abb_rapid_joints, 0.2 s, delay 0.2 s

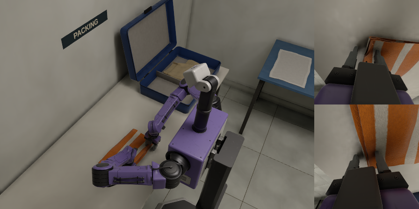R joints 71 43 69 118 -103 -81 22, 364 -127 19, 9 -1 -100, 99 -7 9, 50. L joints 89 34 52 113 48 64 -25, 389 119 19, 9 -1 -100, 99 -13 9, 50. Torso joints 833. Base. Camera -163 884 1535, 32 -64 -70, -87 -49 5
T_ROB_R: MoveAbsJ [70.9,43.5,69.4,118.1,-102.7,-81.1,22.4], vmax, fine, tool0;
T_ROB_R: g_MoveTo 49.9;
T_ROB_L: MoveAbsJ [88.9,33.7,51.7,113.4,47.6,63.7,-24.9], vmax, fine, tool0;
T_ROB_L: g_MoveTo 50.4;
Set_torso [833.0];
Set_base [0.0,0.0,0.0];

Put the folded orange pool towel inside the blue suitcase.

T_ROB_R: MoveAbsJ [70.6,43.4,69.3,117.4,-102.9,-80.3,21.7], vmax, fine, tool0;
T_ROB_R: g_MoveTo 49.7;
T_ROB_L: MoveAbsJ [88.5,33.5,51.7,112.5,48.3,63.4,-25.5], vmax, fine, tool0;
T_ROB_L: g_MoveTo 50.3;
